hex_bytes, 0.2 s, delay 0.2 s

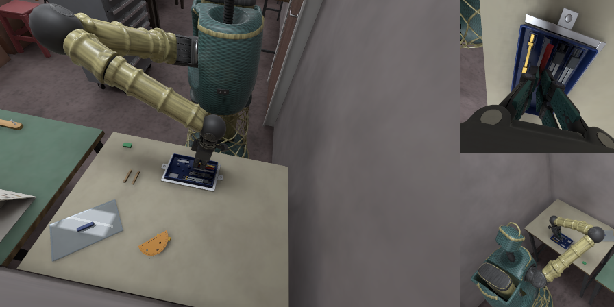R -51 722 478, -20 98 4, -16 1 -99, 8. Base. Camera 776, 8 80 60, 99 -10 0

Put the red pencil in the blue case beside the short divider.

80D7F98597F78007E0F2E800800800
